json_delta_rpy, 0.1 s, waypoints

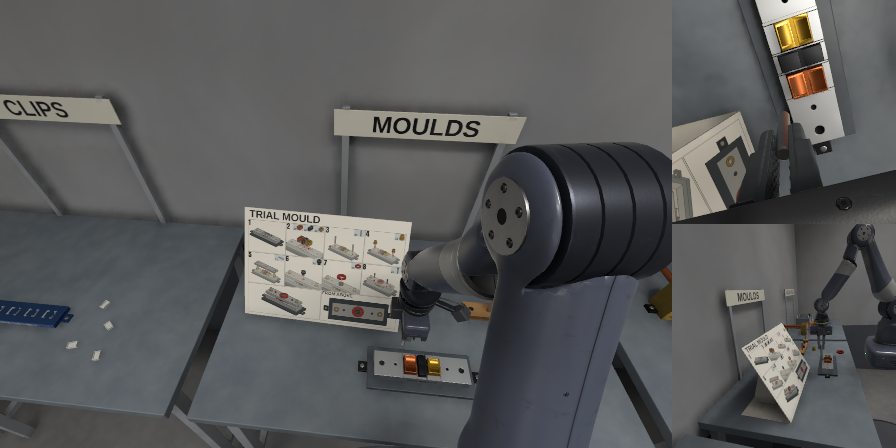R 393 101 131, 0 -1 -100, -99 -14 0, 11. Base. Camera 21 173 796, 70 17 -69, 24 -97 0

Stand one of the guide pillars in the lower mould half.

{"arm": {"position": {"x": -35.2, "y": 36.3, "z": -15.5}, "rotation": {"roll": 0.2, "pitch": 0.1, "yaw": 0.6}, "grip": 0.00}, "base": {"forward": -0.7, "left": -0.2, "turn_left": 0.0}}
